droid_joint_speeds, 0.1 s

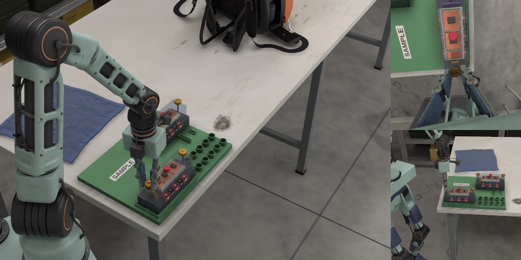R joints -52 14 -30 133 12 35 159, 337 139 990, 0 0 -100, 56 -83 0, 23. Torso joints 422. Base. Camera -101 -791 2066, 40 64 -66, 84 -54 0

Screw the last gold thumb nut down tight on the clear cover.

[0.00, 0.00, 0.00, 0.00, 0.00, 0.00, 0.00, 0.91, 0.000, 0.000, 0.000, 0.00]
